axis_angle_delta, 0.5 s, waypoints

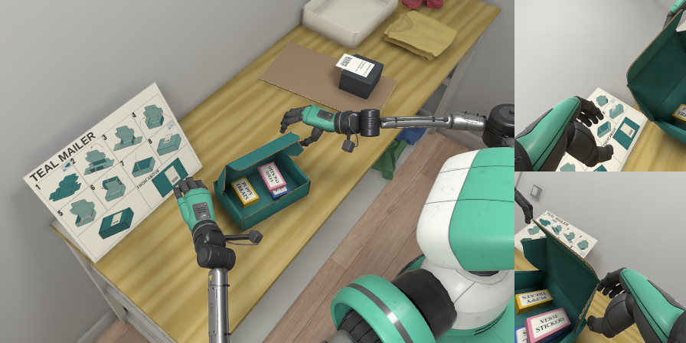R 617 -30 161, 36 41 -84, 74 42 52, 48, tips 15 16 124, 21 79 126, 4 78 125, -13 79 122, -27 81 109. L 557 311 188, 65 -2 -76, -73 27 -63, 48, tips 15 -15 124, 21 -78 125, 5 -78 125, -12 -79 122, -27 -81 110. Base. Camera -30 519 1149, 49 -33 -81, -54 -84 1

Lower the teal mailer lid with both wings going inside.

right position: 0.0 0.0 0.0; gripper: 4.7; thumb: 0.0 -0.1 0.0; index: 0.0 0.0 -0.1; middle: 0.0 0.0 0.0; ring: 0.0 0.0 0.0; little: 0.0 0.0 0.0
left position: -0.9 -4.6 -0.1; rotation: 0.13 0.18 -0.97 6.6; gripper: 4.8; thumb: 0.0 0.0 0.0; index: 0.0 0.0 0.0; middle: 0.0 0.0 0.0; ring: 0.0 0.0 0.0; little: 0.0 0.0 0.0
base: 0.0 0.0 0.0
